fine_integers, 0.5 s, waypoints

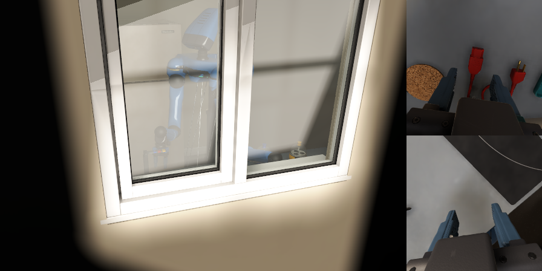R 450 57 79, 14 10 -99, 48 -87 -2, 56. L 187 731 73, -4 -5 -100, -77 64 0, 56. Base. Camera 1560 1650 1094, -63 -67 -39, -73 68 0
44958,5669,7856,-29697,-7650,-2453,5628,18712,73123,7259,13159,-27857,370,5595,0,0,0

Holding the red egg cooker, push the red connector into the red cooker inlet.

44959,5666,7845,-29696,-7650,-2454,5628,18904,73585,4403,12381,-25954,1772,4895,27,5,-2
